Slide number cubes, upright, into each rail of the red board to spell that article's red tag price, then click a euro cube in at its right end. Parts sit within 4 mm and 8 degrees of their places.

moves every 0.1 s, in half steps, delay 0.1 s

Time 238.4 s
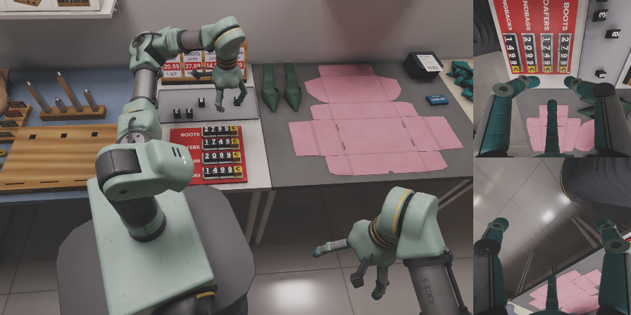C557 R572667294500600500461500592142t500418647i571541647m429541647e576630228 L499674419500600500443500582046t500531646i527484646m473485647e438644441

hold
L499496497
done
